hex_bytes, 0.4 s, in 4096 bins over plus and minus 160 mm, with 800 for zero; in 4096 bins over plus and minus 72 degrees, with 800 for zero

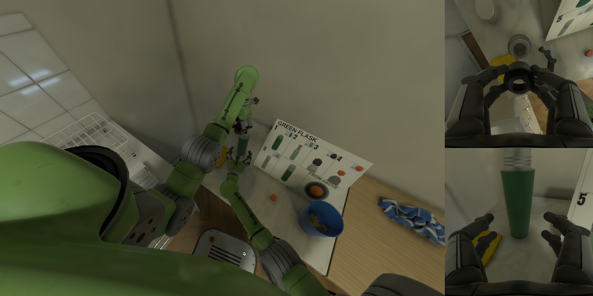R 99 702 457, 28 24 93, 96 0 -29, 84, tips 18 -50 147, 18 50 146, -18 50 146, -18 -50 146. L 83 538 499, 0 100 0, 54 0 -84, 34, tips 19 26 146, 18 -25 146, -18 -24 146, -18 25 146. Base. Camera 790, 0 82 57, 100 0 0

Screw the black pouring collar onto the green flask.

83B8049C88008008006C080085180180079D80080079D8008008638009B080C84C800800800D9680080080080D8028008008017F480D801800800800800
